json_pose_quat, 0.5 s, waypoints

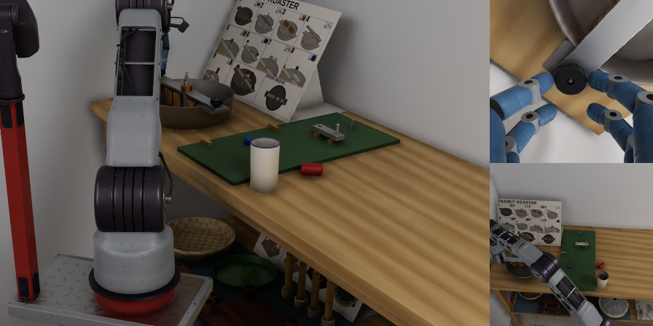R 977 213 88, 1 7 -100, -100 -7 -1, 32, tips 18 -24 146, 18 24 147, -18 24 147, -18 -24 146. Camera -901 -531 656, 89 23 -38, 26 -97 2
{"arm": {"position": [0.977, 0.213, 0.088], "rotation": [0.027, -0.730, 0.683, 0.020], "gripper": 0.032, "thumb": [0.018, -0.024, 0.146], "index": [0.018, 0.024, 0.147], "middle": [-0.018, 0.024, 0.147], "ring": [-0.018, -0.024, 0.146]}}

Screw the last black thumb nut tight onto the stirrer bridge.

{"arm": {"position": [0.987, 0.211, 0.088], "rotation": [0.037, -0.526, 0.850, 0.016], "gripper": 0.010, "thumb": [0.018, -0.011, 0.142], "index": [0.018, 0.003, 0.139], "middle": [-0.018, 0.003, 0.139], "ring": [-0.018, -0.005, 0.140]}}
